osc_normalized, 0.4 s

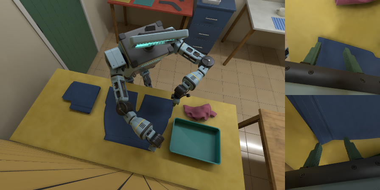R 667 -255 51, 0 -1 -100, -52 85 -1, 55. L 449 95 48, 0 1 -100, 73 -68 -1, 55. Base. Camera 741 -423 1126, -40 25 -88, 49 87 3

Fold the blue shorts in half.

[0.005, 0.006, -0.065, 0.000, 0.000, 0.000, 0.01, 0.001, -0.007, -0.059, 0.000, 0.000, -0.045, 0.00, 0.000, 0.000, 0.000]
